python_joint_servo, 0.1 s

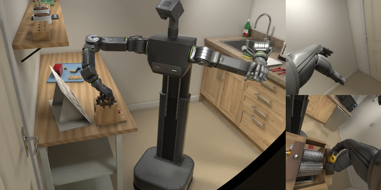R joints 99 63 -114 100 129 -63 -82, 445 -242 164, 0 -1 -100, -22 98 -1, 34, tips 13 16 104, 20 62 105, 5 63 105, -9 34 55, -18 33 50. L joints 133 114 -89 118 84 -66 37, 390 501 450, 57 -25 -79, -79 -45 -42, 81, tips 13 10 103, 18 -89 104, 3 -90 105, -11 -90 102, -24 -88 86. Torso joints 809. Base. Camera 1571 520 924, -80 -37 -47, -44 90 2
right.servo_j([1.730, 1.104, -1.990, 1.744, 2.257, -1.105, -1.425])
right.gripper.move(0.034)
right.move_thumb(0.013, 0.016, 0.104)
right.move_index(0.020, 0.062, 0.105)
right.move_middle(0.005, 0.063, 0.105)
right.move_ring(-0.009, 0.034, 0.055)
right.move_little(-0.018, 0.033, 0.050)
left.servo_j([2.315, 1.994, -1.556, 2.062, 1.465, -1.148, 0.645])
left.gripper.move(0.081)
left.move_thumb(0.013, 0.010, 0.103)
left.move_index(0.018, -0.089, 0.104)
left.move_middle(0.003, -0.090, 0.105)
left.move_ring(-0.011, -0.090, 0.102)
left.move_little(-0.024, -0.088, 0.086)
torso.move(0.809)
base.move(0.000, 0.000, 0.000)

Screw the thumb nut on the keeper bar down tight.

right.servo_j([1.728, 1.105, -1.985, 1.737, 2.266, -1.110, -1.434])
right.gripper.move(0.016)
right.move_thumb(0.013, 0.024, 0.104)
right.move_index(0.020, 0.054, 0.105)
right.move_middle(0.005, 0.054, 0.105)
